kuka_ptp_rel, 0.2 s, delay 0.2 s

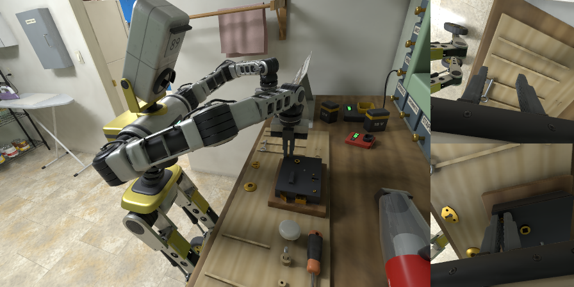R joints 110 -7 -108 60 -61 83 157, 475 82 85, 0 0 -100, 100 -8 0, 7. L joints 110 70 -95 112 -78 100 -41, 384 314 111, 0 0 -100, 100 10 0, 45. Torso joints 379. Base. Camera 491 -573 539, -33 79 -52, 94 31 -14

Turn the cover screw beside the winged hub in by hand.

R: PTP_REL {A1 -1.29, A2 0.45, A3 2.32, A4 0.23, A5 -2.53, A6 1.28, A7 -23.77}
R: GRIP(22.2)
